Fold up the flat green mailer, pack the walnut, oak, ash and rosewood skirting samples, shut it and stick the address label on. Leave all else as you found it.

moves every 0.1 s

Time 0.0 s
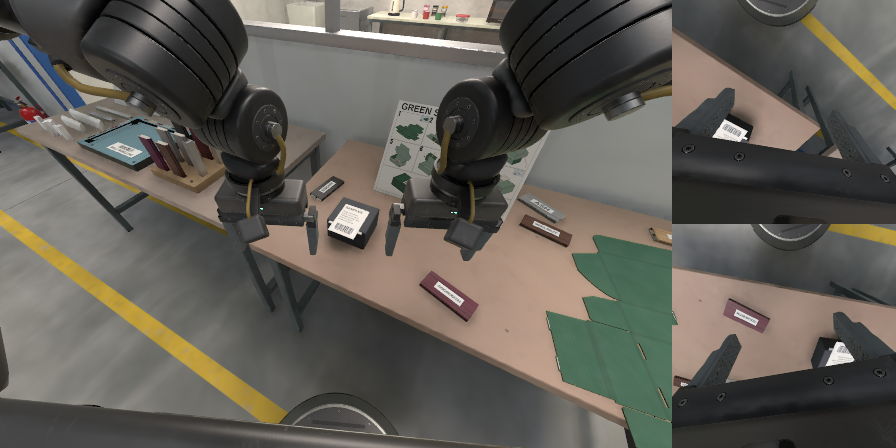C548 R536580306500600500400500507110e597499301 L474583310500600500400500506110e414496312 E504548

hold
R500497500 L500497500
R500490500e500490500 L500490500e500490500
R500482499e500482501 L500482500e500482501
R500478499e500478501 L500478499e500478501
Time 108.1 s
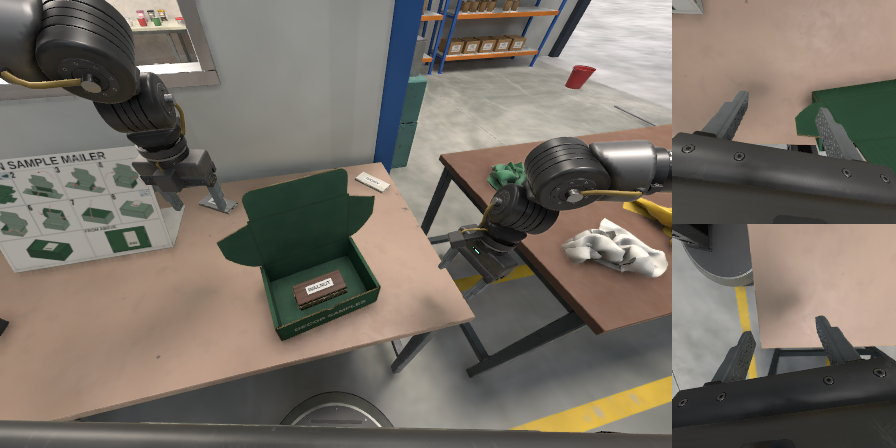C548 R566625317481598491460500592072e631535299 L425590342497600508600503507080e383504298 E501548

L466523549506477500500
L468526549506476501500
L470529549506475502500
L472534547507475503500
L473537545507474503500
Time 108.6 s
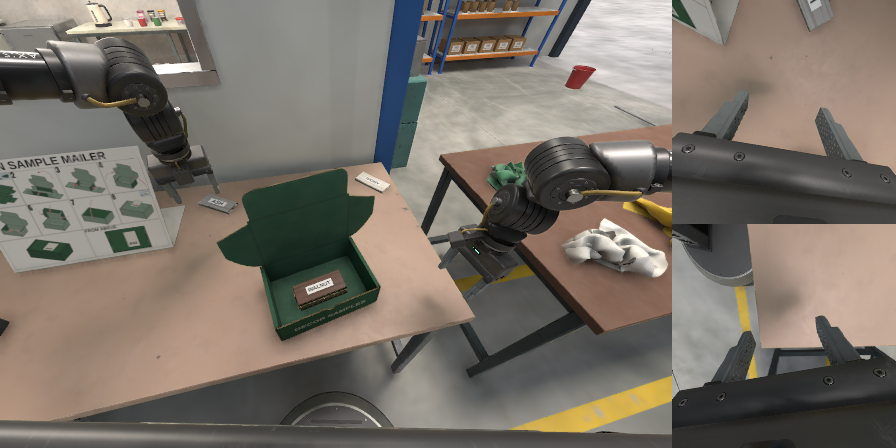C548 R566625317481598491460500592072e631535299 L408606368489598514586502551080e384517307 E501548

L474540542507472505500
L474543540508471507500
L474546536508470508500
L475547530508470509500
L480541521507475509500
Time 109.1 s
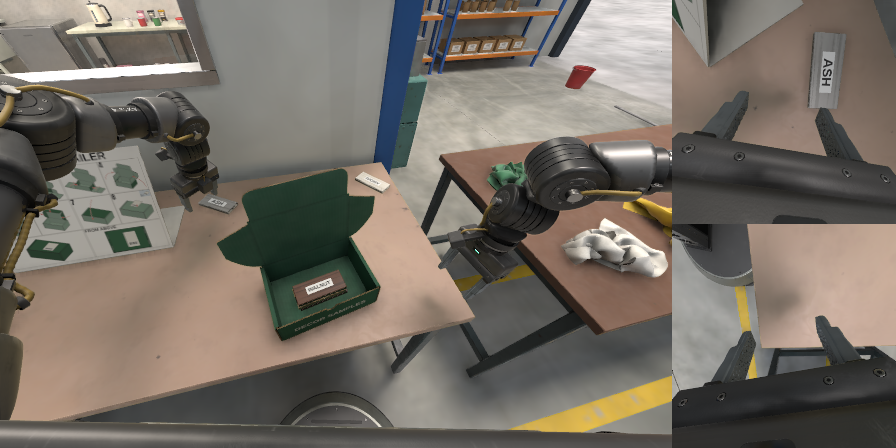C548 R566625317481598491460500592072e631534299 L394629386469594515547502588080e398537321 E501548

L486531514506482507500
L493517507504490504500
L499506502
hold
hold
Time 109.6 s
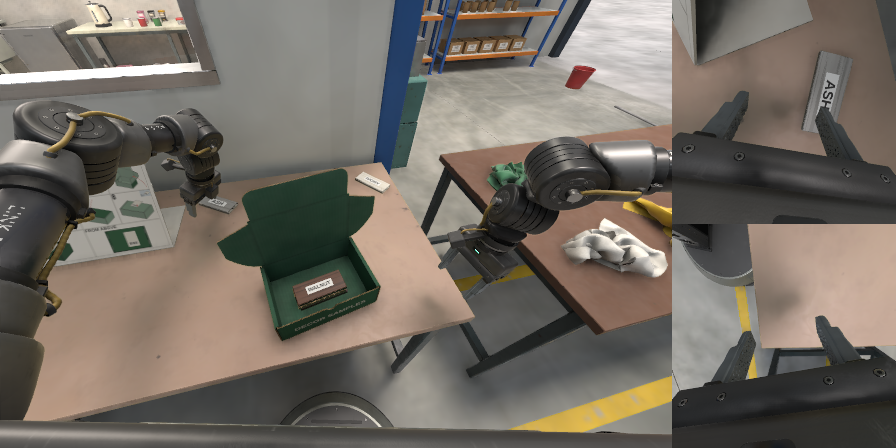C548 R566625317481598491460500592072e631535299 L391635389462591515536500593080e405546325 E501548

hold
L500501500
L500501500
L500501500
hold
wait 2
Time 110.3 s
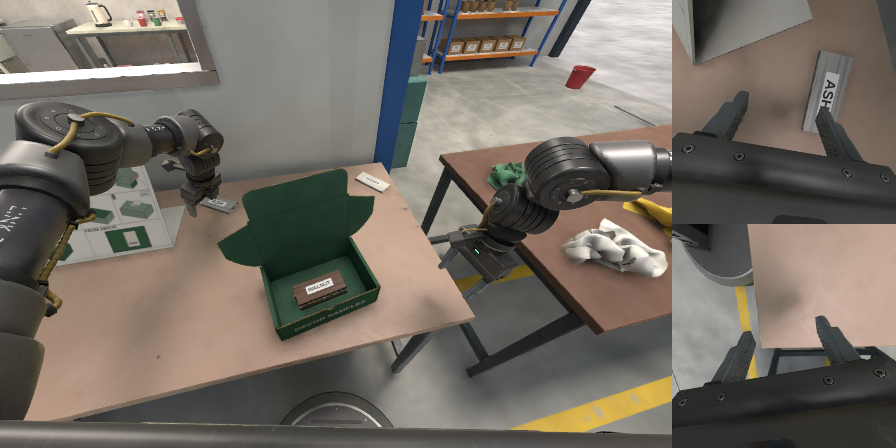C548 R566625317481598491460500592072e631535299 L391635389462591515536500593080e405546325 E501548

B504500500
B517500500
B532500500
B542500500
B542500500
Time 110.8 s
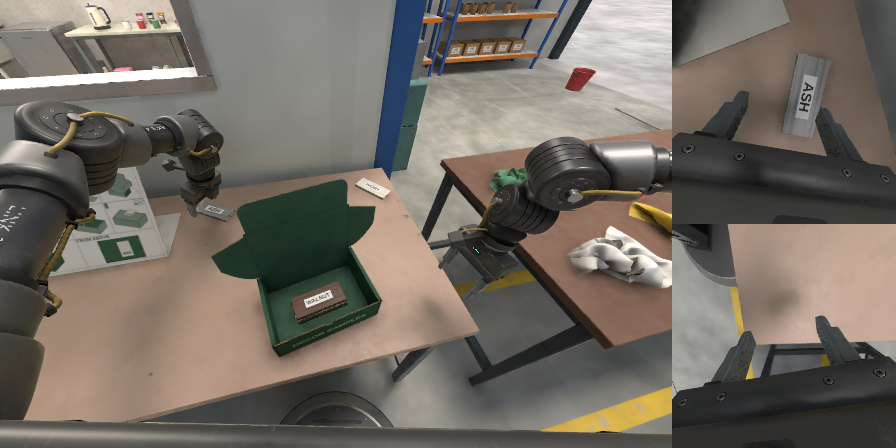C548 R566625317481598492460500592072e631535299 L391635389462591515536500593080e405546325 E501548

B534500500
B518500500
hold
hold
hold
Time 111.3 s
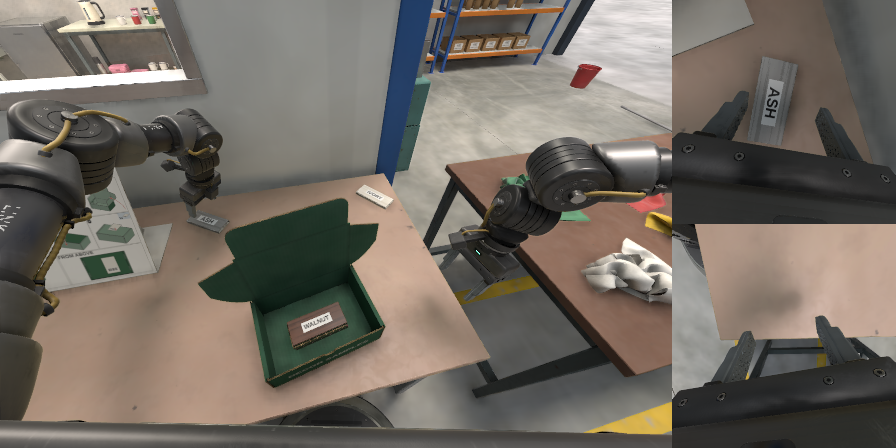C549 R566625316481598491460501592072e632534297 L391635387462591514536500593080e404545323 E501548

hold
hold
hold
hold
hold
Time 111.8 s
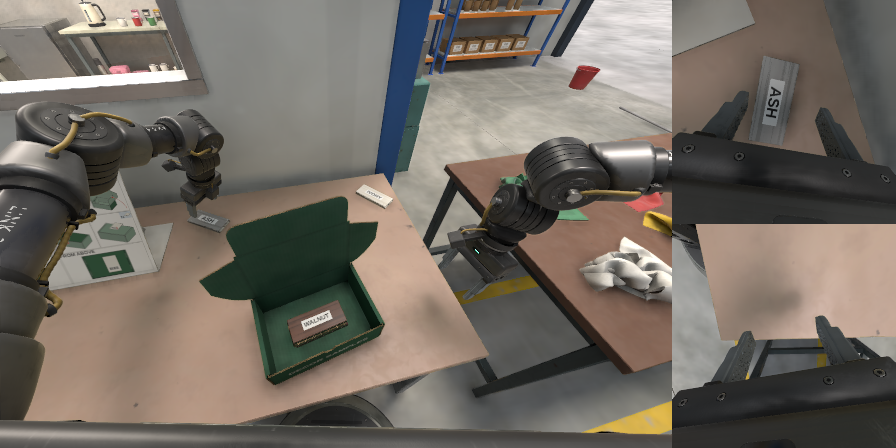C549 R566625317481598491460501592072e631534297 L391636388462591514536500593080e405546323 E501548

hold
L499510498
L499523497
L498530495
L498530495e497527500
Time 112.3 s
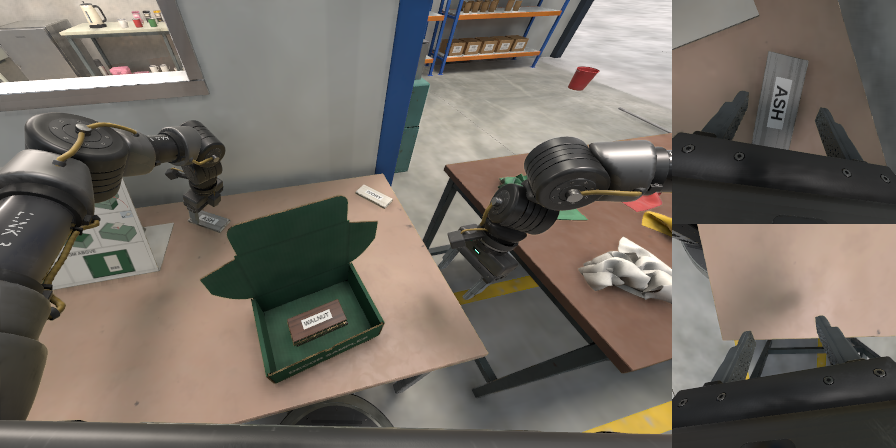C548 R566625317481598491460500592072e631534298 L391641387462591514536500593080e404551324 E501548

L499524496e497526499
L499517498e499519500
L500508501
hold
hold
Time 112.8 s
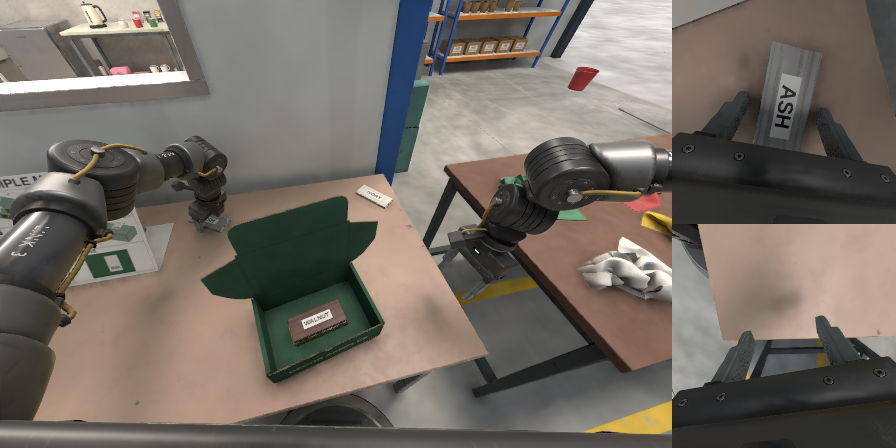C548 R567625317481598491460500592072e631535299 L391651386462591514536500593080e404559324 E501548

L500499499500500500460
hold
hold
hold
hold
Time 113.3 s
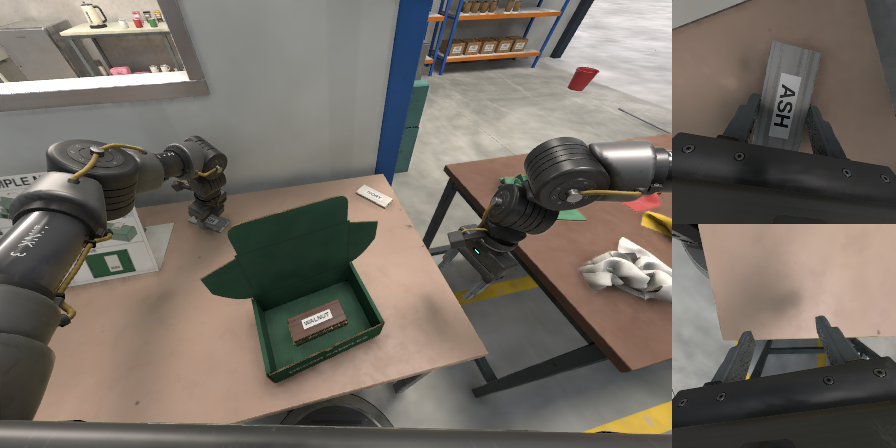C548 R566625317481598491460500592072e631535299 L391651386462591514536500593054e404559324 E501548

hold
L500498500
L500492500
L500484500
L500475500
L500469500
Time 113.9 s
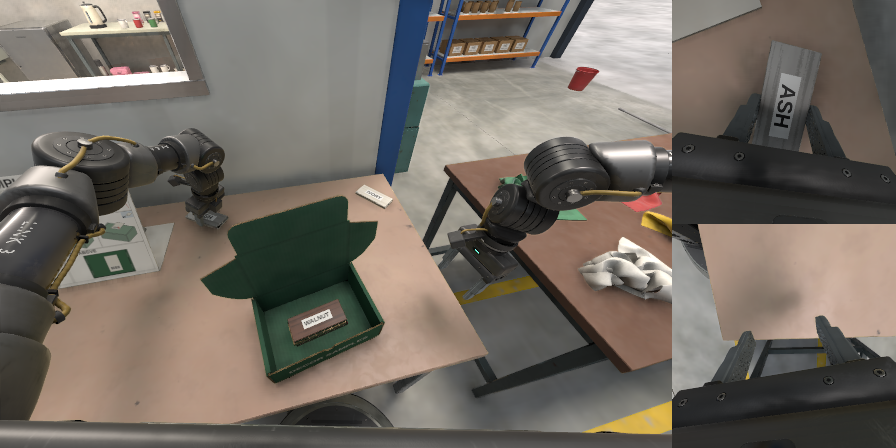C548 R566625317481598491460500592072e631535299 L391645386462591515536500593054e402555324 E501548

L500471499
L500479499
L500489500
hold
hold
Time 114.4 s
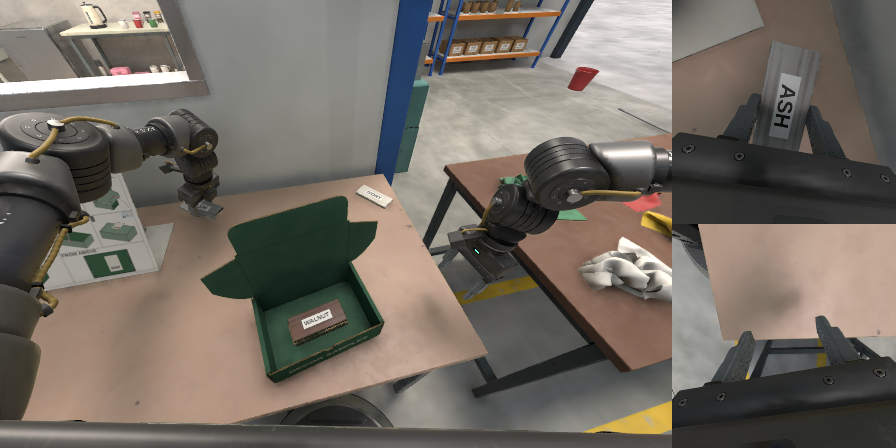C548 R566625317481598491460500592072e631535299 L391635386462591514536500593054e401549323 E501548

hold
hold
hold
L500499500
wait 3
L509499496499507498500
L520500491499516496500
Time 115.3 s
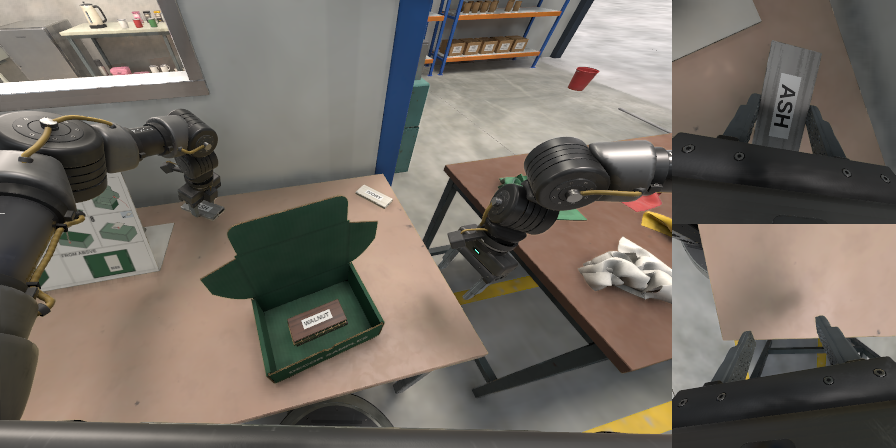C548 R566625317481598491460500592072e631535299 L393635385465592516543500591054e399548322 E501548

L529500487498524494500
L536500483497530493500e475487487
L539500482497532492500
L540500481497533492500
L541500481497533492500
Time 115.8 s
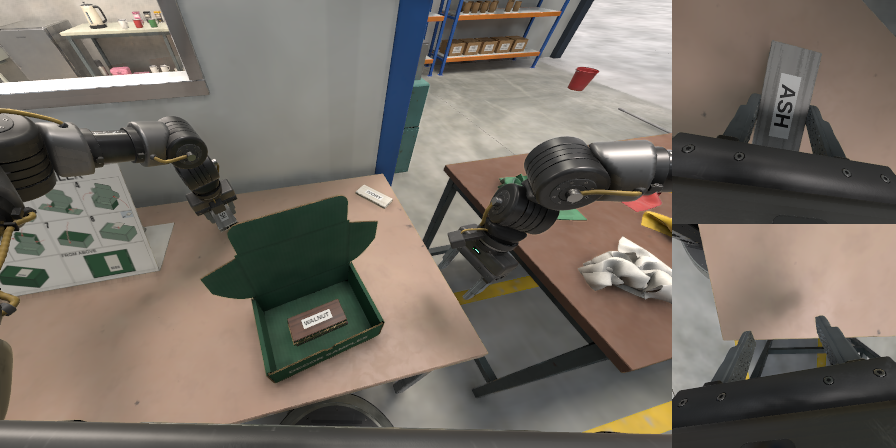C548 R566625317481598491460500592072e631534299 L413635377489596525584495554054e387543316 E501548

L540500481496533492500
L540500480496533491500
L539500481497532492500
L533501483497527493500e499498499
L525500487498520495500
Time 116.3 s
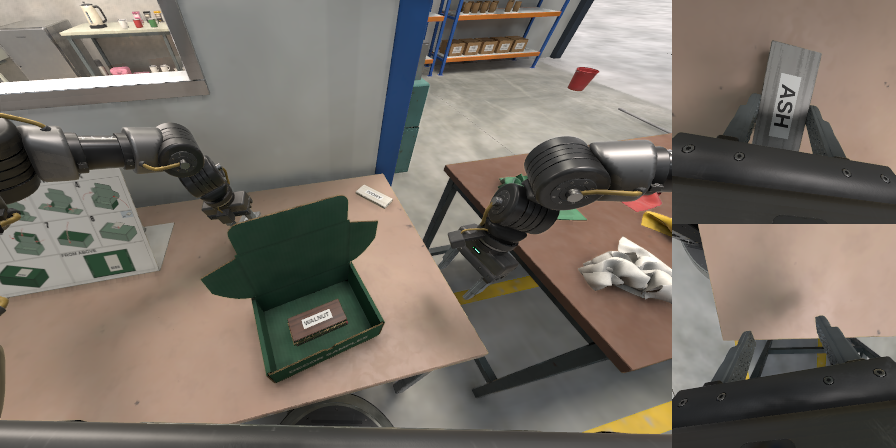C548 R567625317481598491460500592072e631534299 L431635368513597519599485506054e383542314 E501548

L513499493499511497500
L504499498
hold
hold
L500500500
hold
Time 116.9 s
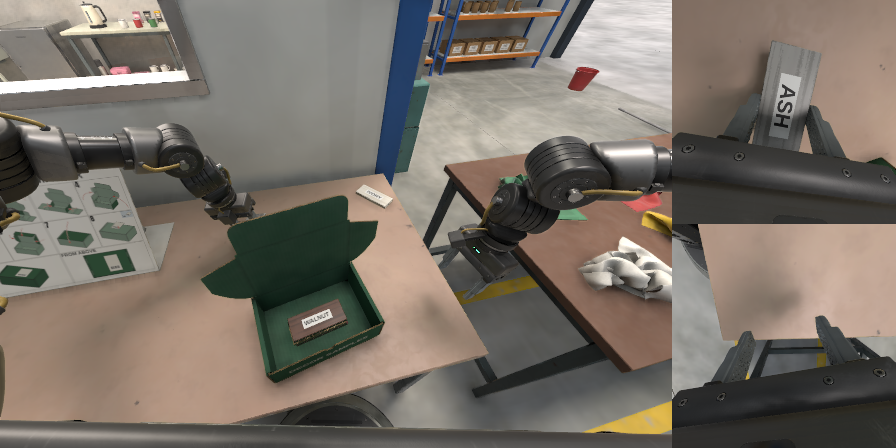C548 R567625317481598491460500592072e631534299 L435635366518597517598483496054e383542314 E501548

B493500505
B479500513
B465499523
R498497495 L498496494 B453499531
B445498535
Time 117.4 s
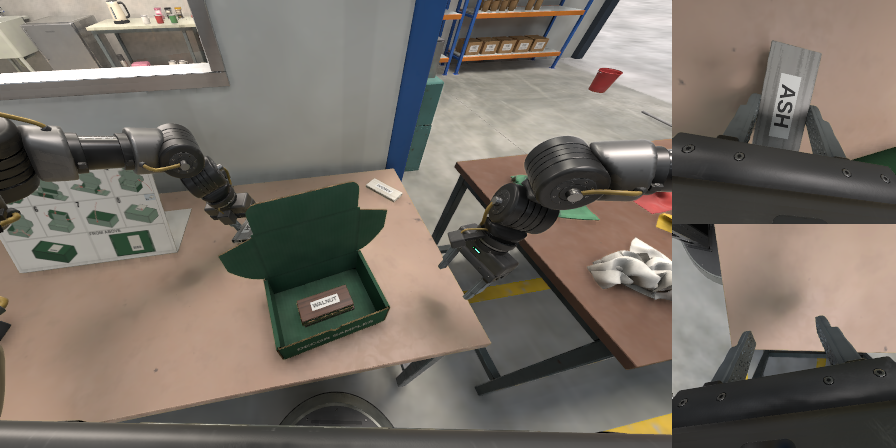C549 R566625317481598491460501592072e631534298 L434635365517597517598483497054e383542313 E501548

B441498537
B441498537
L501500501 B447498533
B455499529
B467499520
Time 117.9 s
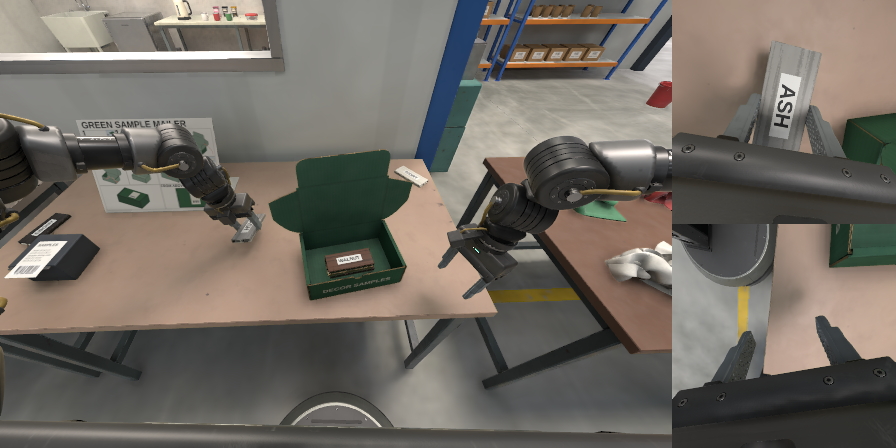C548 R566625318481598492460500592072e631534300 L434635366518597518598483496054e383542314 E501548

R501501502 B479500512
L502502503
hold
hold
hold
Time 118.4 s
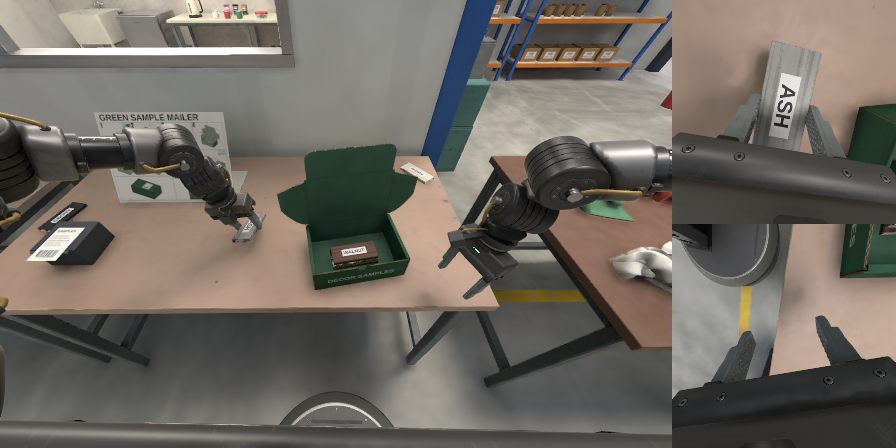C549 R566625317481598491460501592072e631534298 L435635366517597517598483496054e383542313 E501548

hold
hold
hold
hold
hold
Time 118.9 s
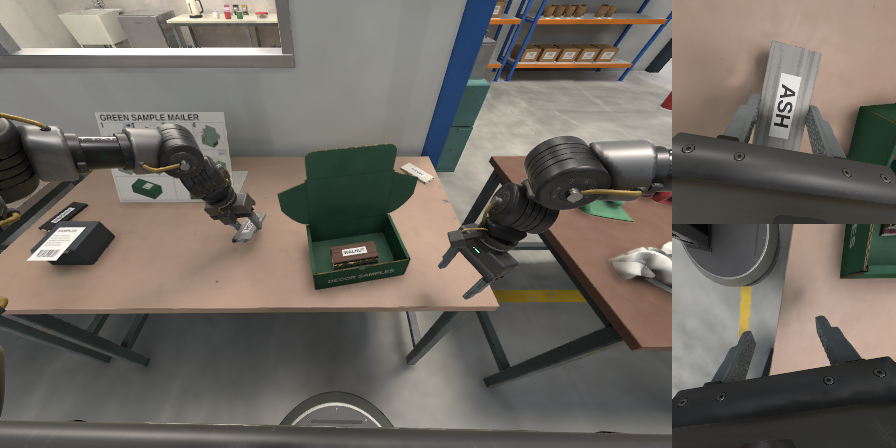C548 R566625317481598491460500592072e631534299 L435635366517597517598483496054e383542314 E501548

hold
L505495487501504501500
L512491473503510502500
L521487462504516502500
L530483456504521502500
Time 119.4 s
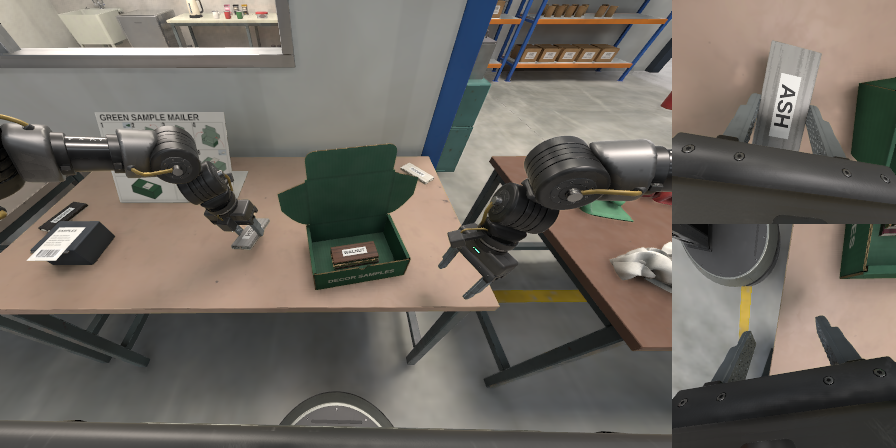C548 R566625317481598491460500592072e631534299 L440632356518597518597485483054e381539312 E501548

L539481459505524501500
L547482466504526500500e519485509
L553484476503528499500e528486514
L557485485503528497500e531491515
L560488493503527496500e534495516
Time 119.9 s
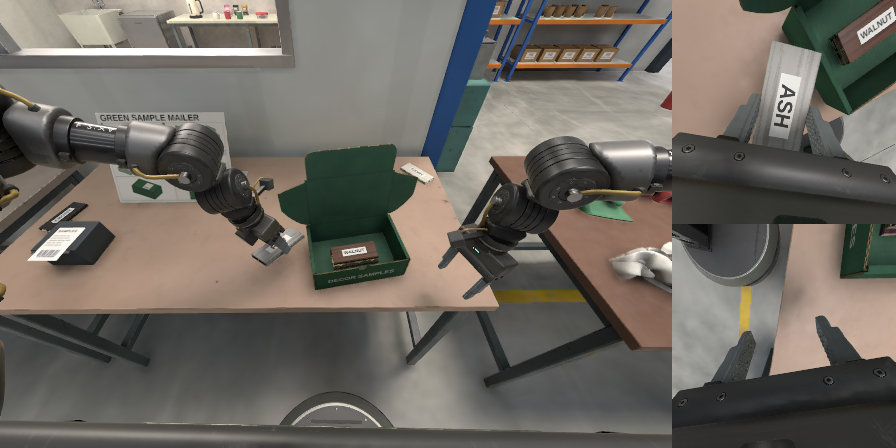C548 R566625317481598491460500592072e631534299 L465623340527595515577488438054e392533317 E501548

L562491500503527496500e539498517
L562495506504526496500e543503517
L561499511506525496500e546507516
L558506514507524497500e547509514
L553512516508522498500e547510511
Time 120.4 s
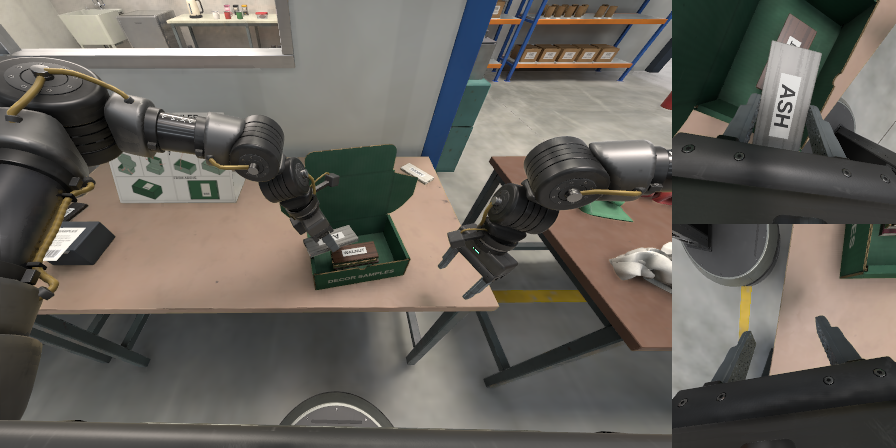C548 R566625317481598491460500592072e631534299 L495621343537592508542491410054e416534326 E501548

L541522515507517499500
L529529512506512499500
L516534507504506499500
L505533503502502500500
L499526501
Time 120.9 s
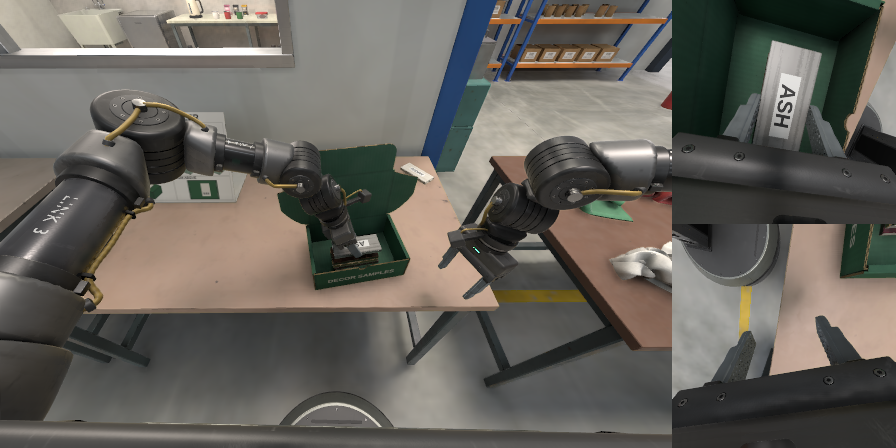C548 R566625317481598491460500592072e631534299 L512636349540591507519499402054e431545329 E501548

L499515501501500500518
L499506500
L499502500500499500500
hold
hold
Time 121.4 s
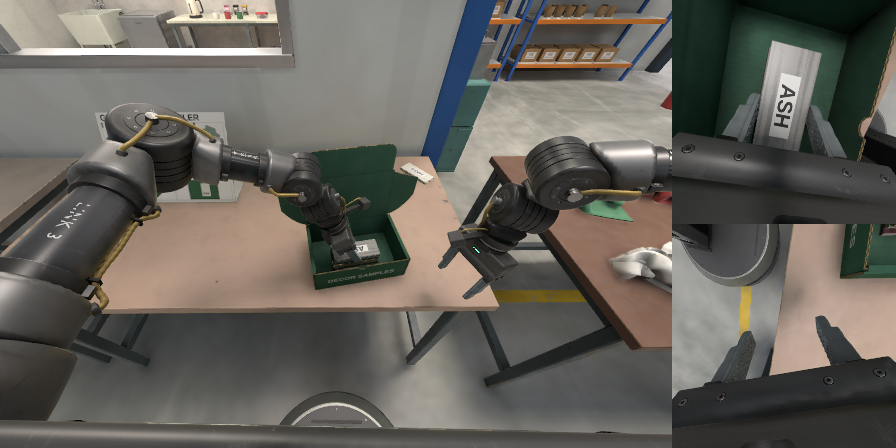C548 R566625317481598491460500592072e631534299 L512641350540591508519500402062e431548329 E501548

hold
hold
hold
R497493510499501500460 L500487500
R493486523498501499460 L499473499
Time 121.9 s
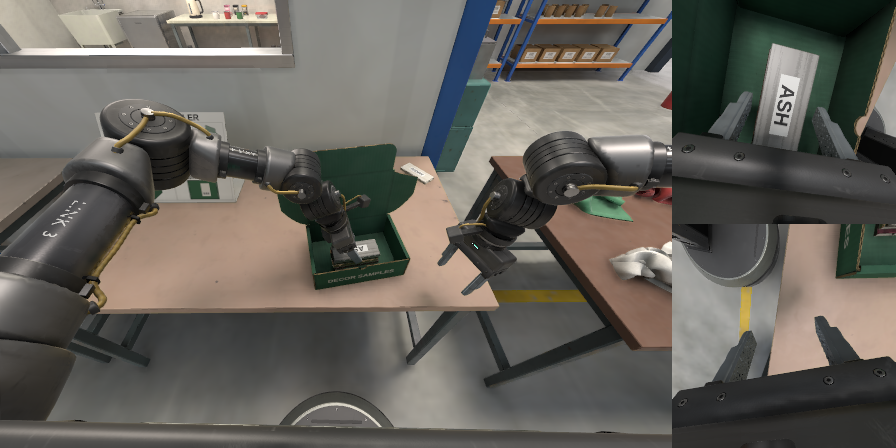C548 R566624319481598491461501592070e630534299 L512639350540591508520500402072e430547329 E501548

R490478535498502498460 L494459498501501501500
R487473543497503498500 L486451496502501503460
R487470546497504498500 L476447494503501506460
R487470546498504498500 L468448493503501508460e484449486
R487469545499504498500 L461452496503501509464
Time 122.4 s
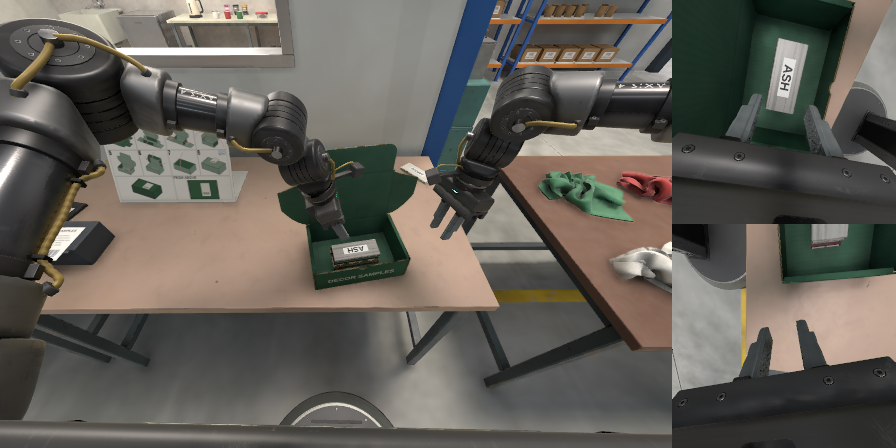C548 R559608344484598487467507594030e615525309 L501611347532594512518506402044e424526325 E501548

R487467544500504498500 L457454500502500510500
R486467545501505498500e455473512 L454457508500499511500
R486469545502505498500e449472511 L454461516497499510500
R485472547503505497500 L455470525494499509500
R485479547504506497500 L457481532492498507500
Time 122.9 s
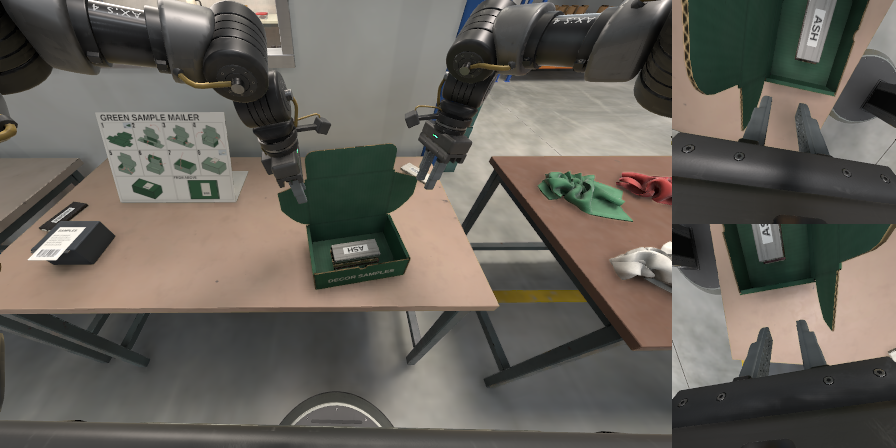C548 R551591368486599490476506597030e589513317 L477591355515598508518505402030e415507316 E501548

R486490542505505498500 L466493532493498504500
R490500532505504498500 L477502527495499502500
R495502517 L489503515497500502500
R500501505 L497501504
hold
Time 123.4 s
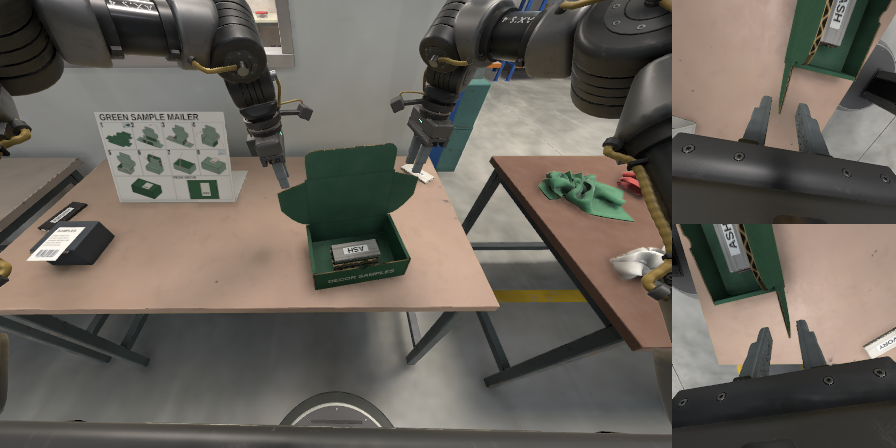C548 R547590379488599496481502598030e573515320 L468591364512599501519499402030e418508317 E501548

hold
R499505500 L501505501
R498512501501500500500 L502511502
R498518501 L503517501
R499521500 L504520500
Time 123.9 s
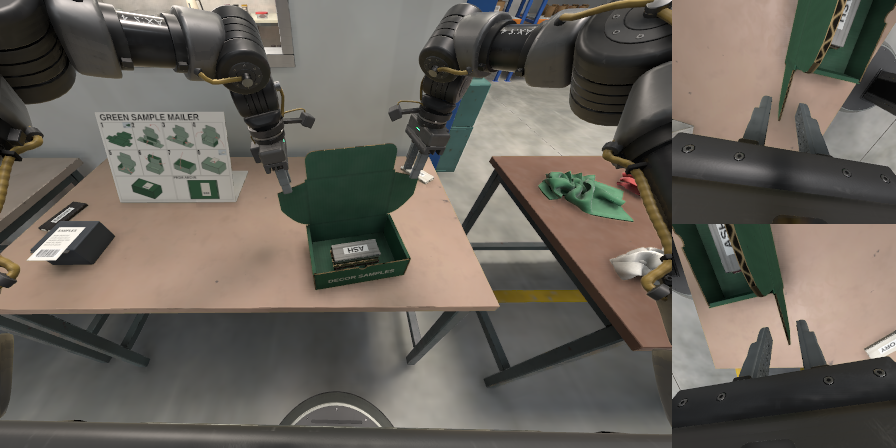C548 R547596379488599497481501598030e575517321 L469596364512599501519499402030e418510318 E501548

R500518499 L503518500
R499513499500500500470 L502513500500500500470
R499507500 L501507500
hold
L500500499
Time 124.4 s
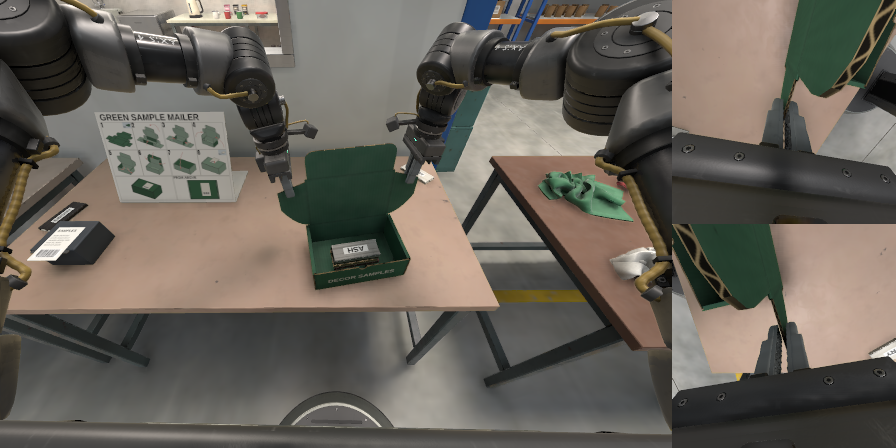C548 R547601379488599497481501598003e576520322 L470601364512599501519499402003e419514320 E501548

L500500499
hold
R500500499501501500500 L500500500500499500500
R500500497501507500500 L501500497501494500500
R500500494502513500500 L502500494502487500500
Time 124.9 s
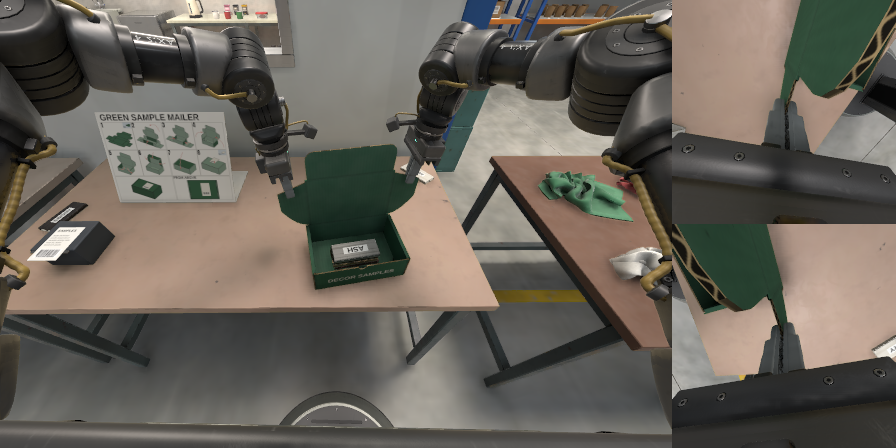C548 R547601378488599499487500599002e578520322 L470601363512599503525500403002e418514320 E501548

R501500490502519501500 L503500491503480500500
R500500487503524501500 L505500489503475500500
R499501487503527502500 L506501488503473499500e496499499
R498501487503528502500 L507501488503473499500
R497501487503528503500 L508501489503473499500
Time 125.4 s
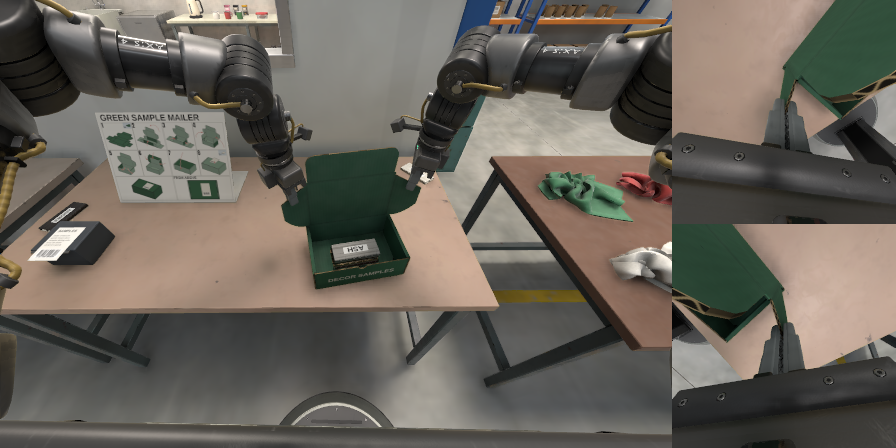C548 R547601372488599510533494594002e593522319 L472601357508599514566505425002e415514319 E501548

R496501488502527503500 L508501490503473499500
R495501488502527503500 L509501490503473498500
R495501489503527503500e509499496 L510501491503473498500
R494501489503527504500e506494495 L510501491504473498500
R493500489503526504500e504496497 L511501492504473498500e517497501
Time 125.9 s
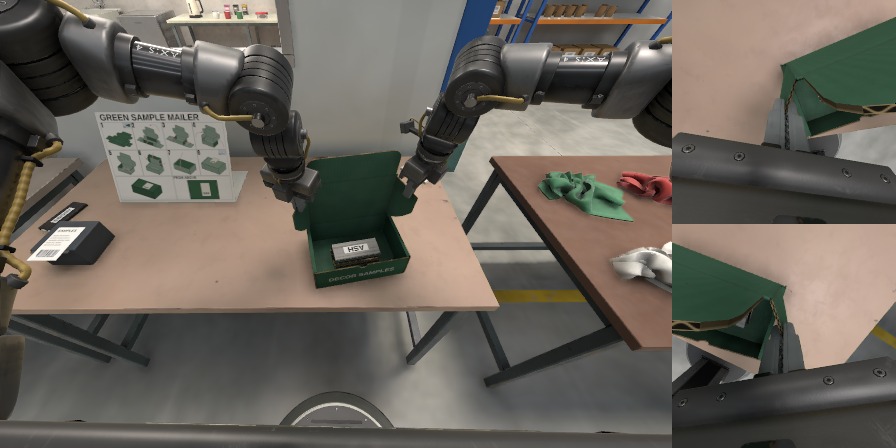C548 R544602366490597521575493566002e599522317 L477602353502597523594506467002e420515320 E501548

R493500489504527505500e503500499 L511501493505473497500e522490498
R492501490504527505500 L511501494505474497500e523489498
R492502492504526506500 L511502495506474496500e523495500
R491503493505525506500 L510504496507475496500e525495499
R493507494510520507500 L509507496511480497500e529492496
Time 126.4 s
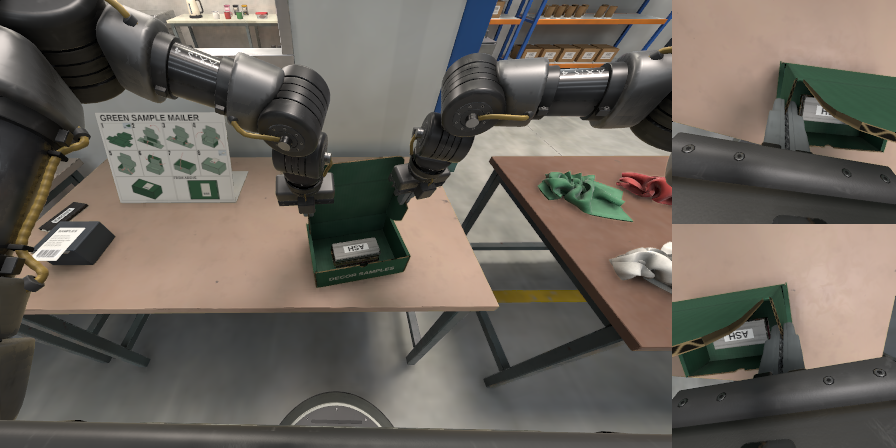C548 R540604361493594534597498524002e599523317 L483603350494594534599501514002e432511320 E501548

R495510494515514507500 L507511496516486499500e534497497
R499516494520508506500 L505516495522492502500e546502497
R501519494523503505500 L503519494524497504500e562503492
R501519494521500504500 L501519495522500504500e564509490
R501515496516500503500 L500516496517500503500
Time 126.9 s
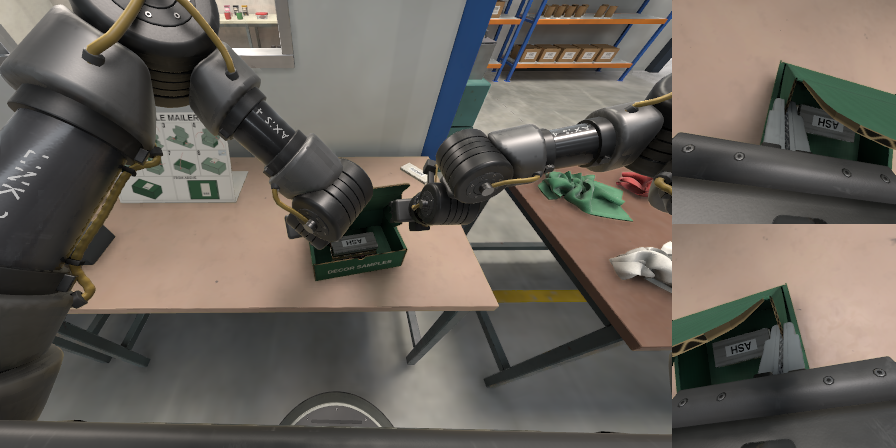C548 R539612358488574566599503514002e602533319 L484612347486575565597497524002e457511317 E501548

R499509498508500501500 L500510498510500502500
hold
R498500500499500499500
hold
R499500501
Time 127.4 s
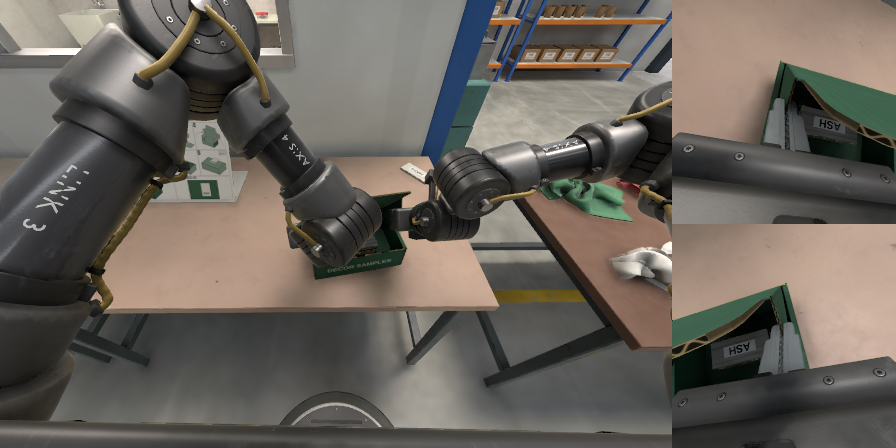C548 R540614358488570570599503514002e602536319 L484613347485571569597497524002e466515316 E501548

R500500501499500499524
hold
hold
hold
hold
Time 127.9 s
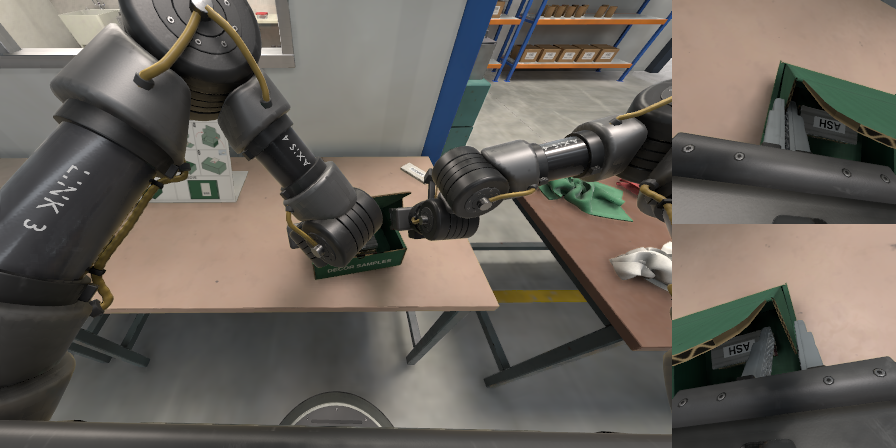C548 R540614358488571570599502514026e602536319 L485613347485571569597497524002e466515316 E501548

hold
R500500500
R501496496
R503492492
R505487488e500481496
R509484487500499500500e505478492
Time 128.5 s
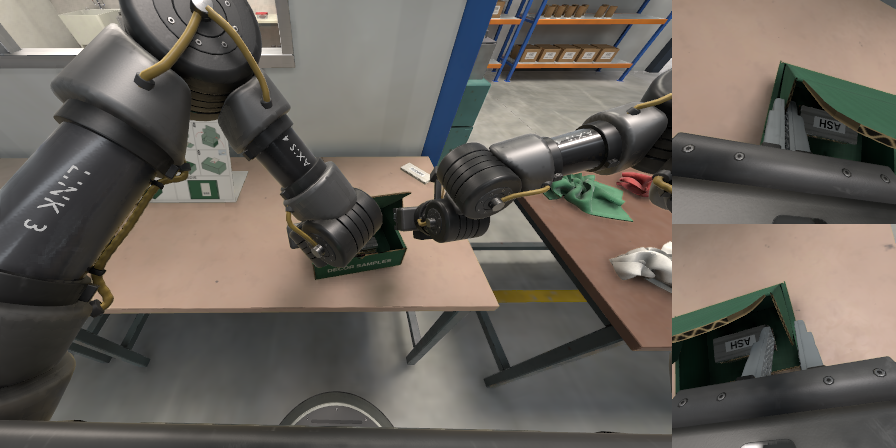C548 R541610355488571570599503514026e602532318 L485613347485570569597497524002e466515316 E501548

R519484493499498499500e528487483
R530485501497496499500e551498471
R530479507495490497500
R521471509493484496500
R504465510491477496500 L499501500
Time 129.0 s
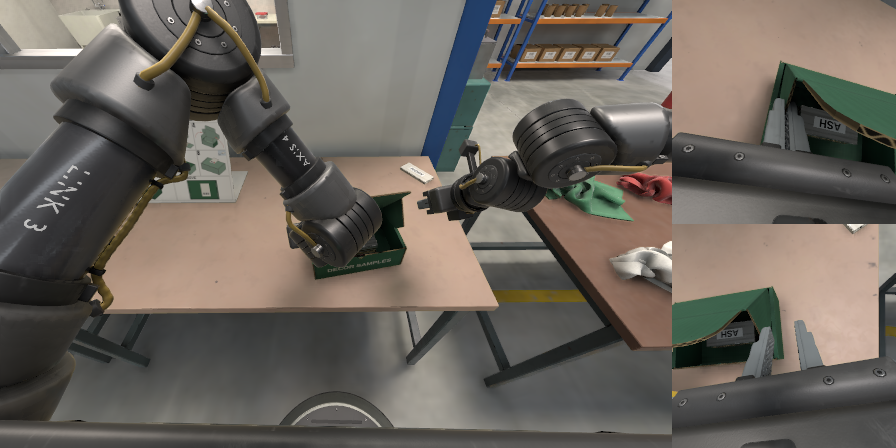C548 R552599355482576562596500528026e623528304 L484613347485570569597497524002e465515316 E501548

R491462510490472495492
R482466509490470496500 L498501500500500499500
R477473507491470498500
R472479504491469498500e481486511
R469483500492469498500e472484516
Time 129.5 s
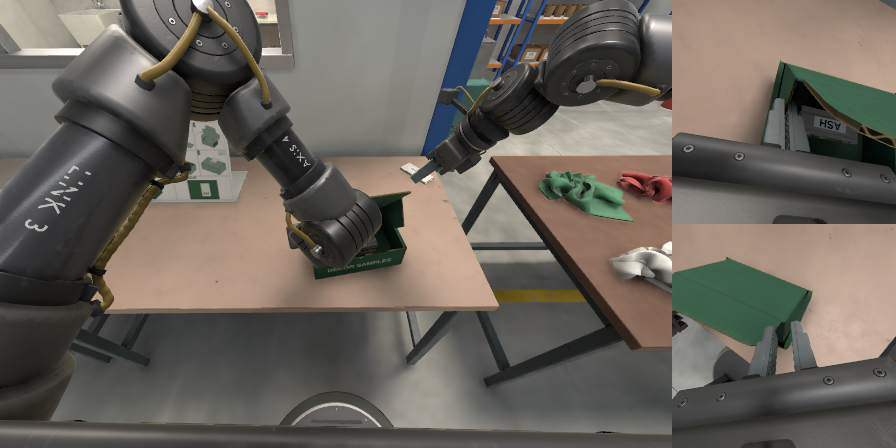C548 R542582359459587528563504578018e622521302 L484613347485570570597497523002e466515316 E501548

R465488496492469498500e466486519
R463493493492469498500
R462497490491469497500
R462501487491469496500
R463504484491470495500
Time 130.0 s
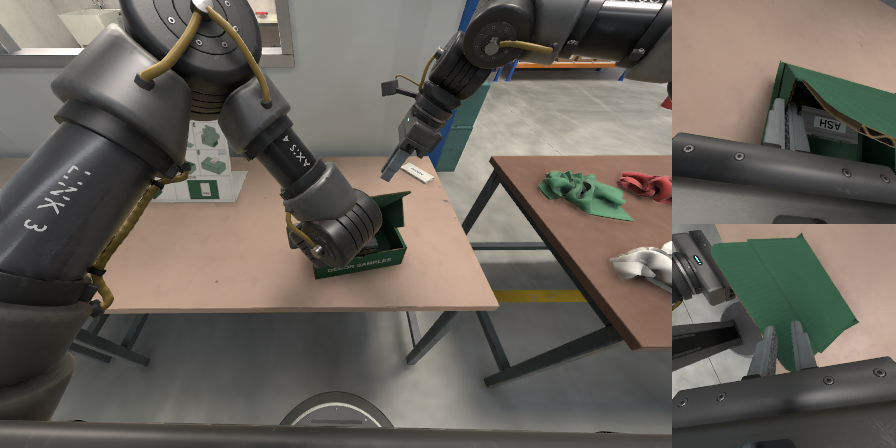C548 R523579354459591489511517598018e598513313 L484613347485570570597497523002e466515316 E501548

R465506483491472495500
R472507486492476496500
R480506490494482497500
R490503494497490498500
hold
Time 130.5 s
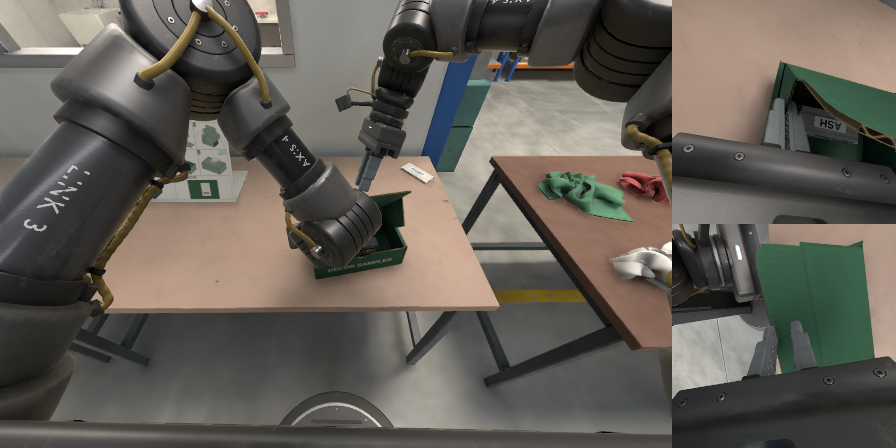C548 R512582348472590468480528594018e572509318 L485613347486570570597497523002e466515316 E501548

hold
hold
hold
hold
R499501500
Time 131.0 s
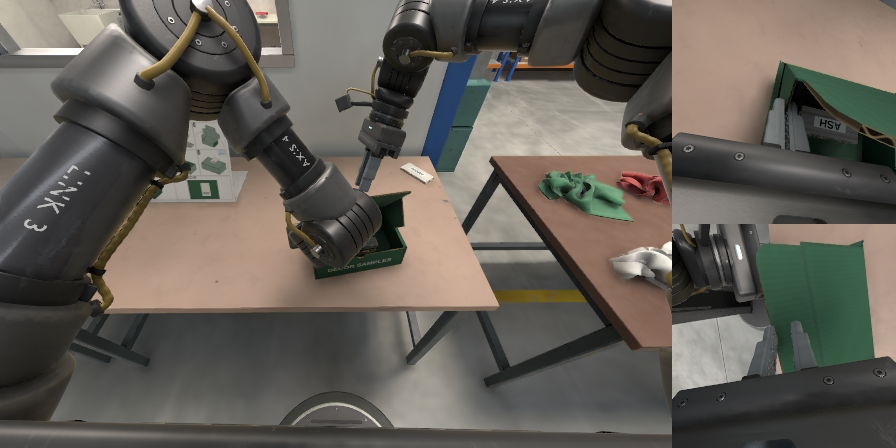C548 R512582348472590468481527594018e572509318 L485613347486570570597497523002e466515316 E501548

hold
R500501501
hold
hold
R499500500
R500502498
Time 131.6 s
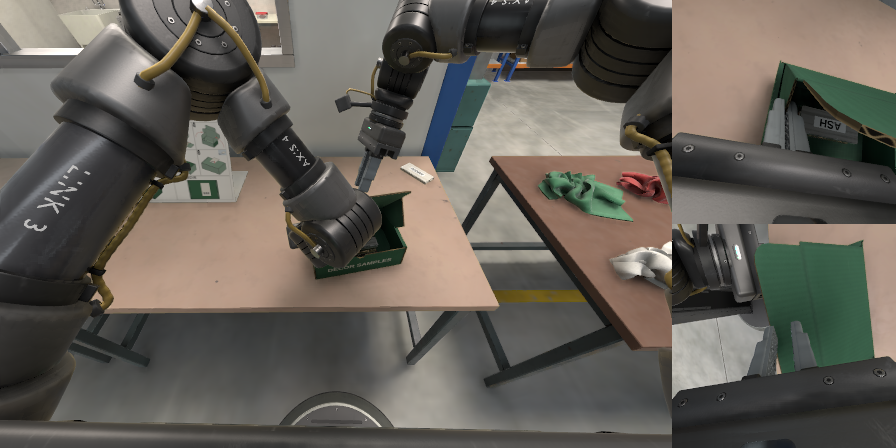C548 R512582348472590468481527594018e571510318 L484613347485570570597497523002e466515316 E501548

R501505494
R502508490
R502510488501500500500
R502512488502500500500
R502512489503500501500
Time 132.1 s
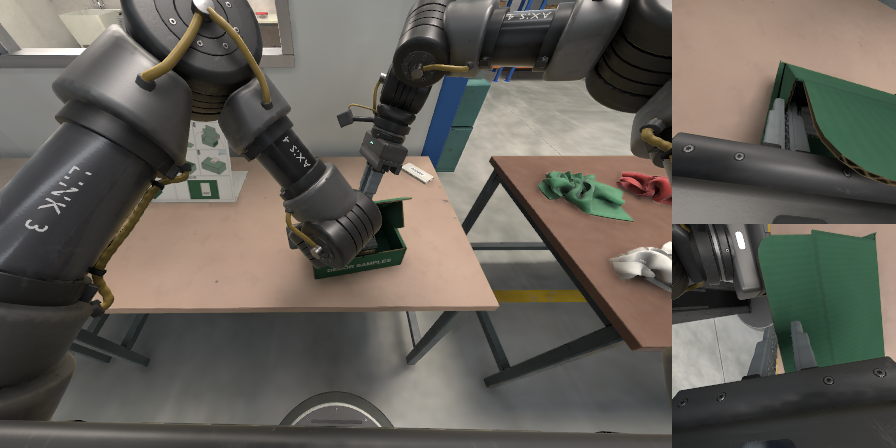C548 R513587343472591470481525595018e578512319 L484613347485570570597497523002e466515316 E501548

R502510491503500501500
R502508493
R501506494501499500500 L500500500499500500524
hold
R500502499
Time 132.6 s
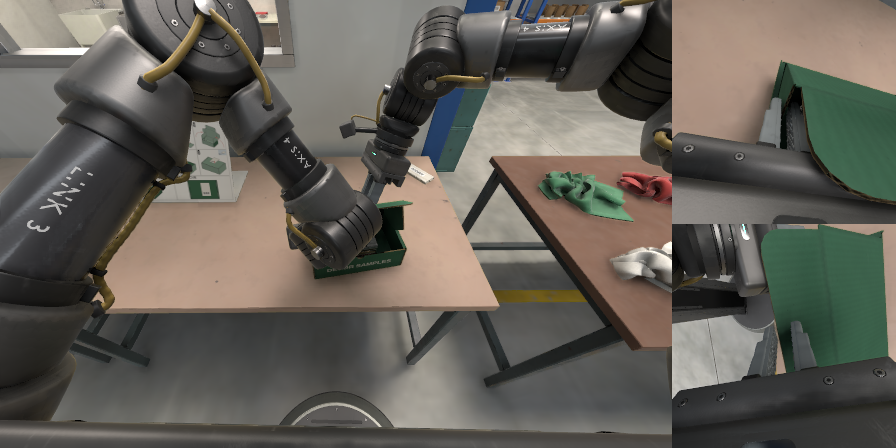C548 R513590340471592473480522595018e584514319 L484613347485570570597497523016e467515316 E501548

hold
hold
hold
L500498498
L500494494
L500489489e506486491
